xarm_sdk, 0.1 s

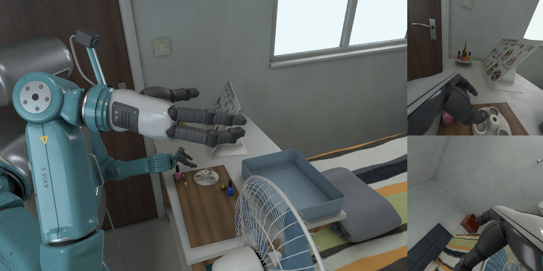R 520 -299 641, 86 48 -18, 48 -87 -6, 96, tips 15 -12 123, 21 106 124, 4 106 125. L 448 336 99, 73 27 -63, 35 -94 0, 25, tips 15 -19 124, 15 -74 126, 7 -44 75. Base. Camera 507 -663 805, 0 87 -50, 100 -3 -5
right.set_servo_cartesian([520.5, -298.8, 641.0, -161.6, -79.1, 10.8])
right.set_gripper_position(850)
right.move_thumb(15.0, -12.0, 123.1)
right.move_index(21.2, 105.6, 124.2)
right.move_middle(4.0, 106.3, 125.3)
left.set_servo_cartesian([447.7, 336.4, 99.4, 180.0, -51.0, 20.3])
left.set_gripper_position(218)
left.move_thumb(14.9, -19.3, 124.3)
left.move_index(15.4, -74.2, 125.7)
left.move_middle(6.6, -43.5, 74.6)
base.move(0.0, 0.0, 0.0)

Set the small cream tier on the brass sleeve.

left.set_servo_cartesian([449.7, 336.6, 97.0, 179.9, -51.0, 20.3])
left.set_gripper_position(215)
left.move_thumb(15.0, -19.1, 124.3)
left.move_index(15.4, -74.3, 125.6)
left.move_middle(6.6, -43.5, 74.7)
base.move(-0.3, -0.1, 0.0)
